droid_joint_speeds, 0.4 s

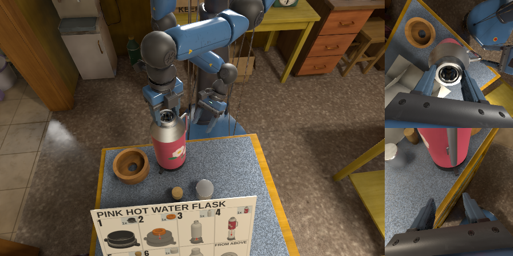R joints -44 -14 97 -37 -84 -86, 361 -128 78, 42 -42 -80, -72 -70 0, 59. L joints -51 48 55 0 -102 82, 462 -261 284, 0 0 -100, -52 86 0, 54. Torso joints 810. Base. Camera 873 -241 797, -57 8 -82, 11 99 2

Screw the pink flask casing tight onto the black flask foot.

[0.00, 0.00, 0.00, 0.00, 0.00, 0.00, 0.37, 0.00, 0.00, -0.01, 0.00, 0.01, -1.93, 0.47, 0.000, 0.000, 0.000, 0.000]
